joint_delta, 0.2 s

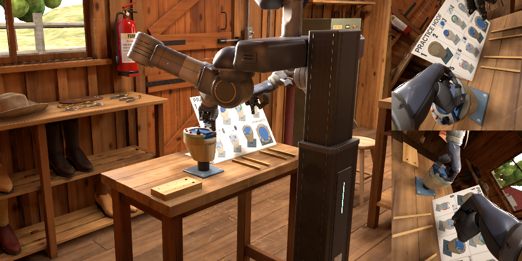R joints 89 46 -61 130 79 -89 -29, 370 -244 1018, 25 0 -97, 63 76 16, 0, tips 21 44 80, 17 48 125, 7 44 74, -10 40 66, -22 39 60. L joints 19 109 -109 112 66 -43 65, 408 -41 966, -1 0 -100, -72 69 1, 3, tips 20 -33 106, 19 -59 108, 7 -44 64, -10 -41 58, -22 -41 52. Torso joints 576. Base. Camera -748 1137 1394, 71 -66 -25, -69 -73 -1

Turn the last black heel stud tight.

R499502502500501500502500t500500500i500500500m500500500r500500500l500500500 L527504486467640605239497t498495497i500505497m500499498r500499499l500500499 B500500500
